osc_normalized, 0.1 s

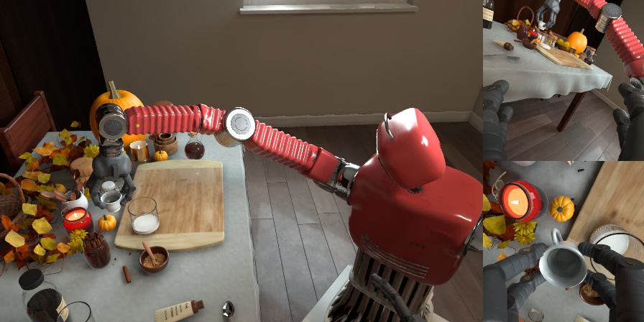R 662 -624 147, 19 -6 -98, -92 33 -20, 35, tips 19 -26 146, 18 25 146, -18 25 146, -18 -26 146. L 464 38 76, 0 -100 -7, -92 -3 38, 126, tips 18 74 147, 18 -74 147, -18 -74 147, -18 74 147. Camera 993 154 805, -61 -55 -57, -67 75 0

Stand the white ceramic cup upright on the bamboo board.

[-0.053, 0.013, 0.022, -0.019, 0.021, 0.083, 0.68, 0.000, 0.000, 0.000, 0.000, 0.000, 0.000, 0.000, 0.000, 0.000, 0.000, 0.000, 0.000, 0.000, 0.000, 0.000, 0.000, 0.000, 0.000, -1.00, 0.000, 0.000, 0.000, 0.000, 0.000, 0.000, 0.000, 0.000, 0.000, 0.000, 0.000, 0.000]
